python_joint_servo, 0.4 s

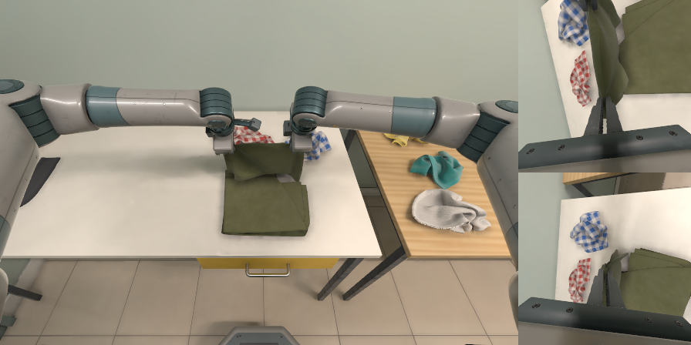R joints 80 31 -90 107 -128 82 -12, 685 -111 1009, 48 0 -88, -88 -2 -48, 7. L joints 85 28 -97 107 54 -78 -4, 681 91 1009, 48 -1 -88, -88 -2 -48, 7. Torso joints 810. Base. Head 0 50. Camera 134 0 1530, 64 0 -77, 0 -100 0
right.servo_j([1.391, 0.535, -1.565, 1.875, -2.238, 1.435, -0.204])
right.gripper.move(0.007)
left.servo_j([1.488, 0.496, -1.697, 1.874, 0.948, -1.358, -0.073])
left.gripper.move(0.007)
torso.move(0.810)
base.move(0.000, 0.000, 0.000)
head.move(-0.001, 0.872)

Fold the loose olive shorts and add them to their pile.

right.servo_j([1.341, 0.563, -1.595, 2.002, -2.356, 1.464, -0.098])
right.gripper.move(0.004)
left.servo_j([1.447, 0.507, -1.731, 1.994, 0.828, -1.407, 0.045])
left.gripper.move(0.005)
